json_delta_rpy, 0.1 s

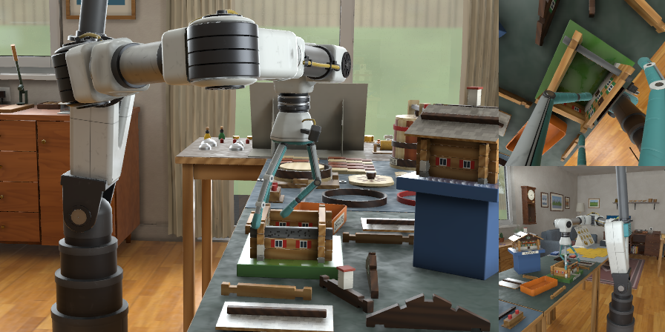R 433 -138 86, 0 0 -100, -100 4 0, 160, tips 0 17 189, 105 61 188, -105 60 189. Base. Camera 432 -1606 425, -5 99 -16, 100 6 1

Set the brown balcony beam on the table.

{"arm": {"position": {"x": -0.2, "y": 0.2, "z": -1.1}, "grip": 0.92}}
